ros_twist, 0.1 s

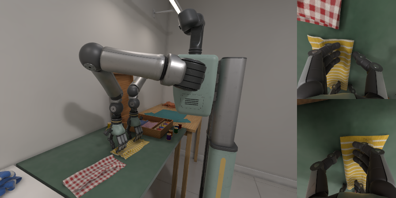R 395 -59 19, -3 1 -100, -97 23 3, 31, tips 0 -25 145, 23 24 147, 0 24 146, -23 24 147. L 430 104 19, -3 0 -100, 97 -24 -3, 31, tips 0 25 145, 23 -24 146, 0 -24 147, -23 -24 146. Base. Camera 60 796 437, 27 -95 -16, -96 -28 5

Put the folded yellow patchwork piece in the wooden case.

right_twist: {linear: {x: -0.009, y: 0.004, z: -0.007}, angular: {x: 0.00, y: 0.00, z: 0.00}}
right_gripper: {position: 0.029}
right_thumb: {thumb_x: 0.000, thumb_y: 0.024, thumb_z: -0.001}
right_index: {index_x: 0.000, index_y: -0.019, index_z: -0.001}
right_middle: {middle_x: 0.000, middle_y: 0.000, middle_z: 0.000}
right_ring: {ring_x: 0.000, ring_y: -0.013, ring_z: 0.007}
left_twist: {linear: {x: -0.011, y: 0.006, z: -0.009}, angular: {x: 0.00, y: 0.00, z: 0.00}}
left_gripper: {position: 0.029}
left_thumb: {thumb_x: 0.000, thumb_y: -0.025, thumb_z: -0.001}
left_index: {index_x: 0.000, index_y: 0.015, index_z: -0.002}
left_middle: {middle_x: 0.000, middle_y: 0.020, middle_z: -0.001}
left_ring: {ring_x: 0.000, ring_y: 0.000, ring_z: 0.000}
cmd_vel: {linear: {x: 0.000, y: 0.000}, angular: {z: 0.00}}
